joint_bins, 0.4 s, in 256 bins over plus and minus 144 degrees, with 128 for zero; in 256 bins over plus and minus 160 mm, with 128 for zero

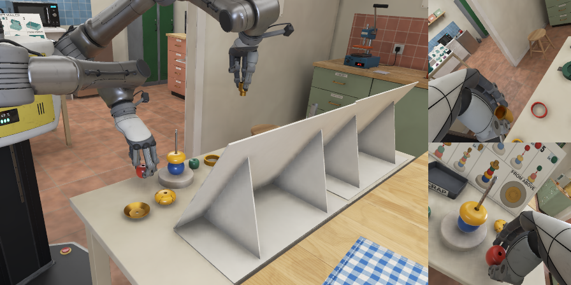R joints 100 22 -81 101 -114 98 -63, 517 86 47, 0 0 -100, 95 -33 0, 33, tips 14 23 134, 26 73 135, 7 73 135, -11 44 63. L joints 128 45 -137 70 132 -107 157, 653 375 249, 1 0 -100, 72 -69 0, 20, tips 15 -28 134, 26 -64 136, 7 -64 135, -11 -47 60. Torso joints 637. Base. Camera 1055 -493 473, -45 80 -40, 86 51 5

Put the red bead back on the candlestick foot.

133 131 132 124 132 125 115 45 128 131 127 128 127 128 127 127 128 128 128 127 128 128 128 128 128 128 128 13 128 128 128 128 128 128 128 128 128 128 128 128 128 128 128 128
